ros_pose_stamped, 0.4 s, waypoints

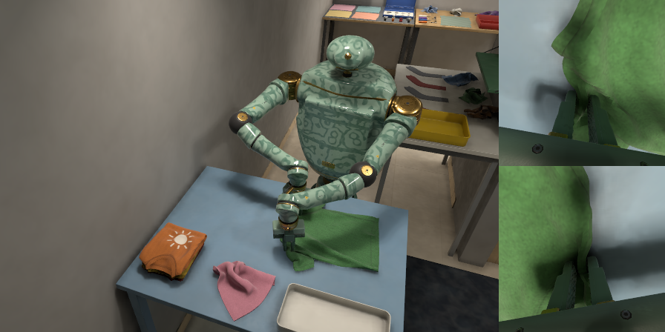R 382 -32 14, -1 6 -100, 1 -100 -6, 16. L 571 23 14, -2 5 -100, -51 86 6, 16. Base. Camera 1412 385 1072, -68 -42 -60, -52 85 -2
right_pose: {position: {x: 0.3824, y: -0.0318, z: 0.0140}, orientation: {x: -1.000, y: -0.004, z: 0.004, w: 0.028}}
right_gripper: {position: 0.0165}
left_pose: {position: {x: 0.5709, y: 0.0230, z: 0.0136}, orientation: {x: 0.266, y: -0.964, z: -0.029, w: 0.001}}
left_gripper: {position: 0.0162}
base: {forward: 0.0000, left: 0.0000, turn_left: 0.000}

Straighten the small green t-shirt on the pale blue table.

right_pose: {position: {x: 0.3828, y: -0.0271, z: 0.0131}, orientation: {x: -1.000, y: -0.004, z: 0.004, w: 0.027}}
right_gripper: {position: 0.0106}
left_pose: {position: {x: 0.5688, y: 0.0268, z: 0.0112}, orientation: {x: 0.267, y: -0.963, z: -0.028, w: 0.001}}
left_gripper: {position: 0.0104}
base: {forward: 0.0000, left: -0.0001, turn_left: 0.000}
